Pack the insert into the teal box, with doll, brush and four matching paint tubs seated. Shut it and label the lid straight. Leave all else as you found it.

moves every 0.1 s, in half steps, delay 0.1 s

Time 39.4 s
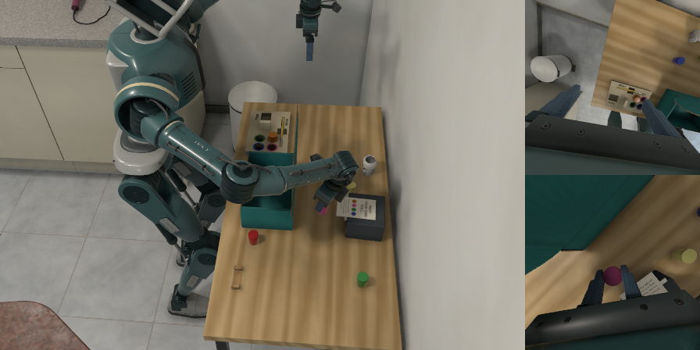C547 R536809508480597516562500578030e479743471 L530765635500600500497500400110e477721686

R537426567500520500500
R528436582500522500500
R519450595500524500500e531476546
R512462603500524500500
R502472608500522500500
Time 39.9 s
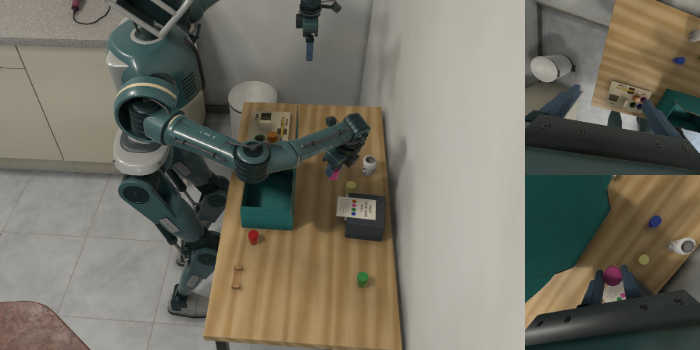C547 R543794530483597520577500564030e487737482 L530765635500600500497500400110e477721686

R494476609500522500500
R488482609500524500500
R482488608500524500500e515490541
R476492606500522500500e517490547
R472494606500522500500e516494549
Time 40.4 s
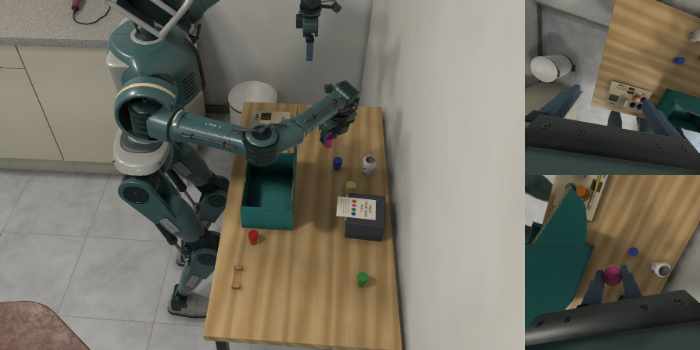C547 R540790558488597522588500547030e492735494 L530765635500600500497500400110e477721686

R468498607500522500500e511496547
R461504603500522500500
R457506599500524500500
R451512596500526500500
R442518590500526500500
